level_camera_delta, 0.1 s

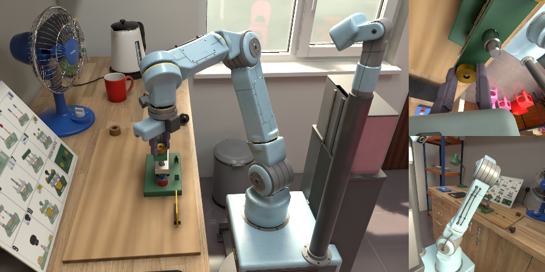R -93 515 749, 0 100 0, 65 1 76, 28. Base. Camera 664, 1 54 84, 100 -1 0

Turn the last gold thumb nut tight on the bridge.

R504500496500550500490 B500500500
